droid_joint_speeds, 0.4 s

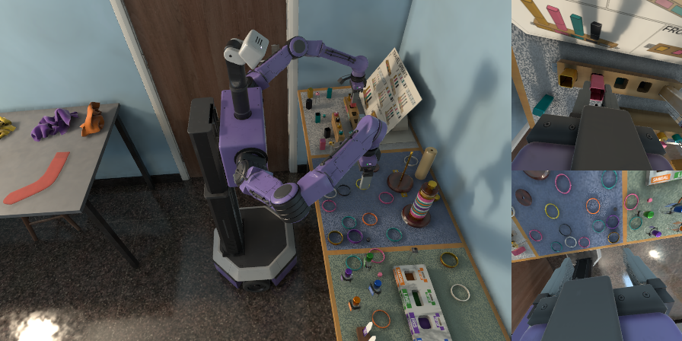R joints 146 55 56 105 -18 -120 82, 450 -270 314, 0 0 -100, 0 -100 0, 94. L joints 118 35 23 62 -20 -76 21, 608 417 79, 0 0 -100, -2 -100 0, 25. Torso joints 706. Base. Camera 139 -1011 1263, -4 64 -77, 100 -3 -9

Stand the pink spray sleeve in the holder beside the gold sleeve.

[0.00, 0.00, 0.00, 0.00, 0.00, 0.00, 0.00, 0.00, -0.11, -0.02, 0.00, -0.03, -0.02, 0.12, -0.05, 0.78, 0.000, 0.000, 0.000, 0.000]
